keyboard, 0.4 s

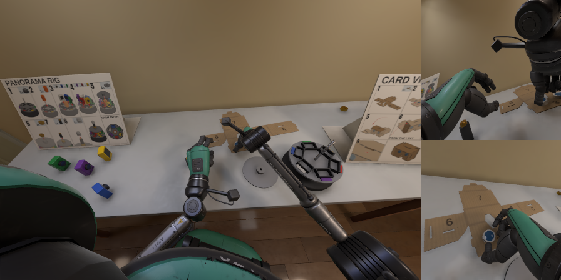R 106 493 375, -27 95 15, 53 2 85, 26, tips 16 18 107, 16 75 107, 6 43 74, -10 40 66, -21 39 59. L -16 422 306, 21 56 80, 18 78 -60, 26, tips 15 -26 124, 24 -67 125, 6 -68 125, -10 -40 66, -22 -40 59. Base. Camera 507, -3 78 63, 100 4 0

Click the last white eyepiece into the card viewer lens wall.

R> f11 z2
